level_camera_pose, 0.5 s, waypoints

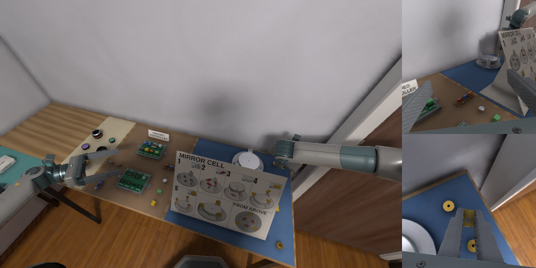R 413 715 444, 41 86 31, 60 0 -80, 17. L -354 598 387, 91 16 39, 41 -22 -88, 128. Base. Camera 1569, 0 74 67, 100 0 0
R603679361541586531560500420017 L411649347591516539541478412128 B500500500

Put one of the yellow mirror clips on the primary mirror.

R594672360508586551599501484000
